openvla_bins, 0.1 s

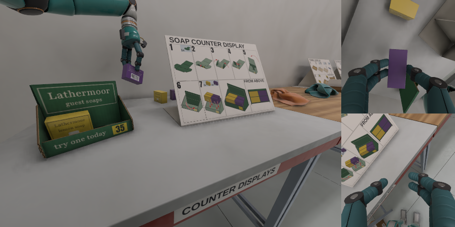R 324 -32 150, 1 49 87, 85 45 -26, 42, tips 0 -30 146, 12 29 147, -12 29 147. L -153 -187 472, 6 99 15, 79 4 -61, 30, tips 0 22 145, 12 -25 147, -12 -25 146. Base. Head 32 21. Camera 155, 0 -94 -35

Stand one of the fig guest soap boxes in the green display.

128 128 128 128 128 128 85 128 128 128 128 128 128 128 128 128 129 124 119 125 100 130 30 128 128 128 128 128 128 128 128 128 128 128 128 128 128
